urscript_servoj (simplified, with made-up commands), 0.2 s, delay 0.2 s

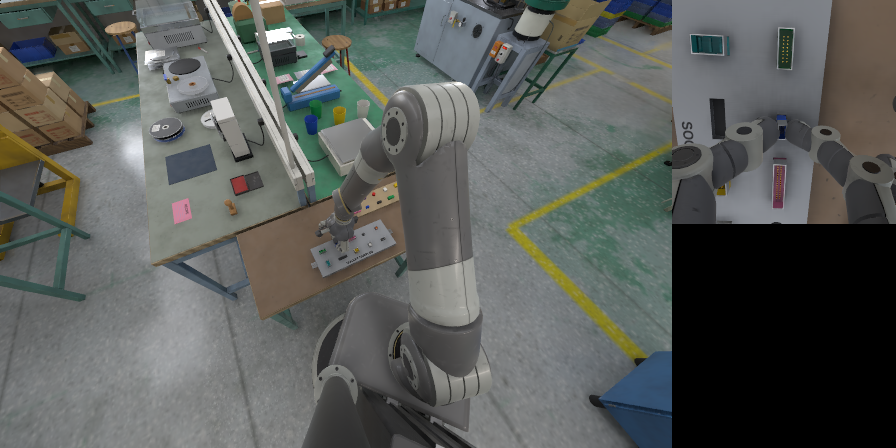R joints -32 41 10 121 -4 22 -14, 374 311 48, -8 9 -99, 70 71 0, 3, tips 0 -16 175, 30 94 176, 0 10 178, -30 94 176. Torso joints 831. Base. Head 20 60. Camera 3 179 883, 47 17 -87, 34 -94 0
servoj([-0.5562, 0.7215, 0.1659, 2.1107, -0.0627, 0.3794, -0.2388])
rq_move(250)
set_thumb([0.000, -0.016, 0.175])
set_index([0.030, 0.094, 0.176])
set_middle([0.000, 0.010, 0.178])
set_ring([-0.030, 0.094, 0.176])
set_torso([0.831])
set_base([0.000, 0.000, 0.0000])
set_head([0.3505, 1.0478])

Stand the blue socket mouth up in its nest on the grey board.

servoj([-0.7300, 0.7220, 0.0461, 2.1139, -0.1291, 0.3535, -0.0793])
rq_move(255)
set_thumb([0.000, -0.010, 0.173])
set_middle([0.000, 0.000, 0.173])
set_torso([0.832])
set_base([0.000, 0.000, 0.0001])
